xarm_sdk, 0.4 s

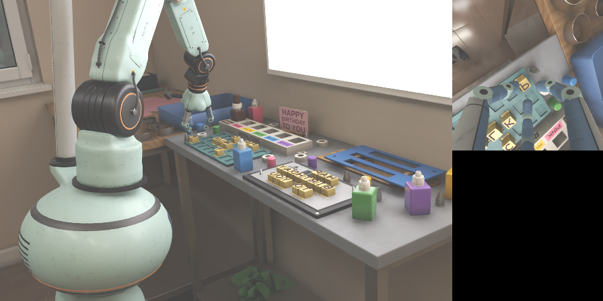R 335 362 60, 1 40 -92, 88 44 20, 33, tips 0 -24 147, 21 12 146, -21 12 146. Base. Camera -303 -1029 471, 45 84 -31, 86 -50 -9
arm.set_servo_cartesian([334.7, 361.5, 59.7, 167.6, -20.4, 120.9])
arm.set_gripper_position(196)
arm.move_thumb(0.0, -24.3, 146.6)
arm.move_index(21.2, 12.1, 146.2)
arm.move_middle(-21.2, 12.0, 146.5)
base.move(0.0, 0.0, 0.0)

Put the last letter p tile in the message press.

arm.set_servo_cartesian([333.0, 370.7, 48.8, 167.3, -20.6, 121.1])
arm.set_gripper_position(198)
arm.move_thumb(0.0, -24.6, 146.7)
arm.move_index(21.6, 12.2, 146.3)
arm.move_middle(-20.9, 11.9, 146.1)
